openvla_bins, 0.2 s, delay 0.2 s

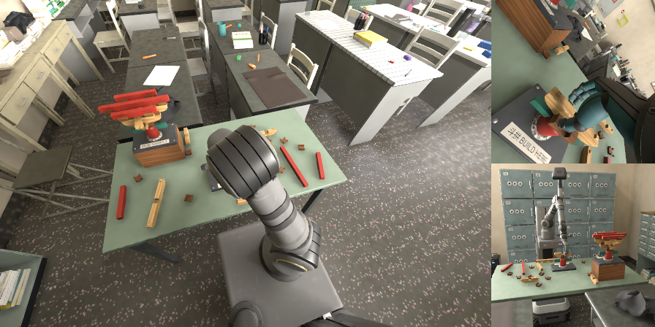R -110 -15 778, 7 54 84, -35 -77 53, 40, tips 11 13 104, 18 65 105, 3 65 106. Base. Head -17 55. Camera 766, 0 -58 -82

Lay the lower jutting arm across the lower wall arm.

128 121 118 128 129 129 116 130 128 128 128 127 128 128 127 128 128 128 128 128 128
